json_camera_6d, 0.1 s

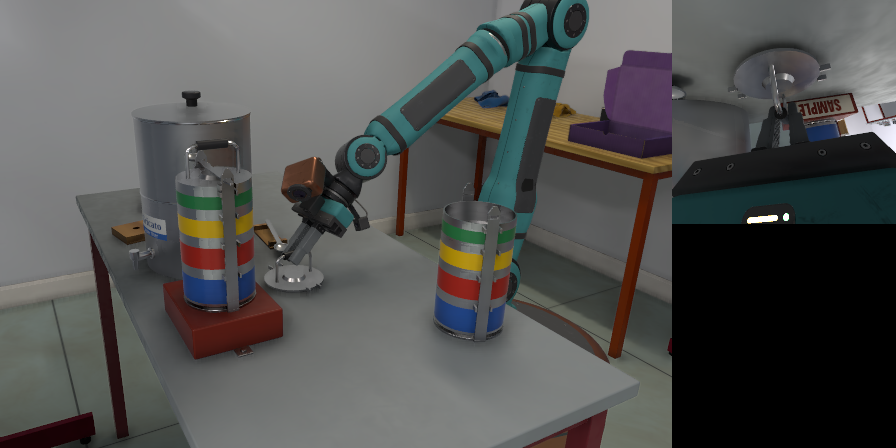R -79 57 1085, -56 80 -20, 64 28 -71, 13. Camera 481, 2 -94 -34
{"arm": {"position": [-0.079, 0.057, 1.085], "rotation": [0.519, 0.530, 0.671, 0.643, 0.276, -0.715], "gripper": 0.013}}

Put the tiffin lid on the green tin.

{"arm": {"position": [-0.072, 0.033, 1.073], "rotation": [0.518, 0.530, 0.671, 0.642, 0.277, -0.715], "gripper": 0.000}}
